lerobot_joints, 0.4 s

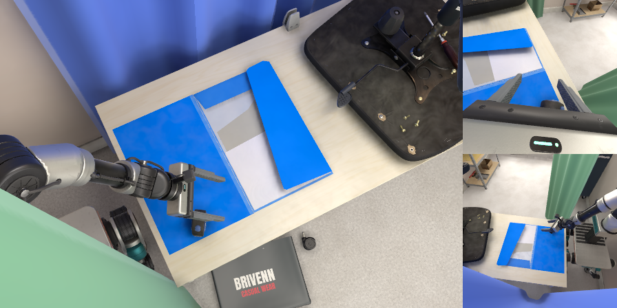R joints 49 33 -26 128 -114 19 -19, 54 -522 106, -31 -61 -73, -89 46 0, 96. Torso joints 145. Camera -176 -391 1388, 24 -16 -96, -45 -89 4
{"j1.pos": 48.9, "j2.pos": 33.3, "j3.pos": -25.8, "j4.pos": 127.9, "j5.pos": -114.1, "j6.pos": 19.2, "j7.pos": -19.2, "grip.pos": 75, "t1.pos": 145.1}

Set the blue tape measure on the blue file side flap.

{"j1.pos": 44.9, "j2.pos": 28.9, "j3.pos": -23.9, "j4.pos": 139.7, "j5.pos": -112.7, "j6.pos": 26.3, "j7.pos": -11.3, "grip.pos": 81, "t1.pos": 145.6}
